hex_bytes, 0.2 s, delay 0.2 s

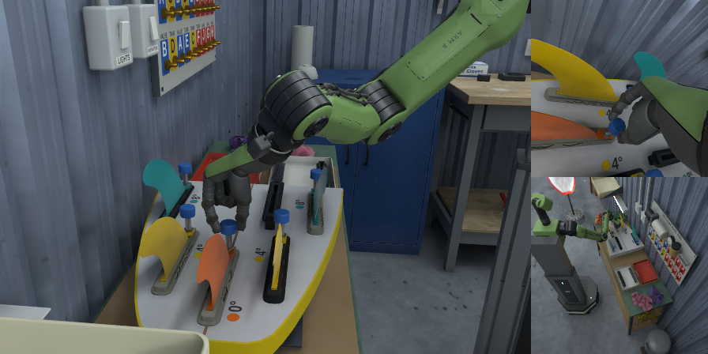R -51 326 640, 0 100 0, -81 0 58, 1, tips 1 36 124, 28 60 126, 7 44 70, -10 42 62. Base. Camera 485, 0 36 93, 100 -1 0

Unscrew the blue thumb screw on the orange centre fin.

800800800800800800E368387BE8027BA83B806800800800800800800800800800
